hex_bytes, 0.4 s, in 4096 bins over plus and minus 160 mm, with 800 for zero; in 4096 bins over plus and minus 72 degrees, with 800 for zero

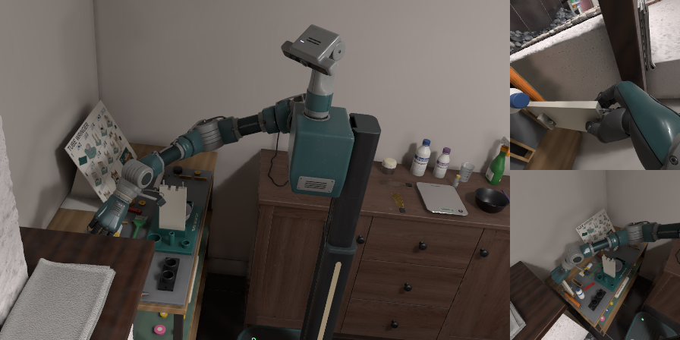R -353 999 1163, -52 86 1, -4 -1 -100, 9, tips 15 36 124, 23 59 125, 6 59 125, -10 40 62, -21 40 56. Base. Camera 1194, 5 52 85, 99 -10 0

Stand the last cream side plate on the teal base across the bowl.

74780A6C7800800800FFF80080080080080080080080080080280C7D67FC7FB7DB800800800
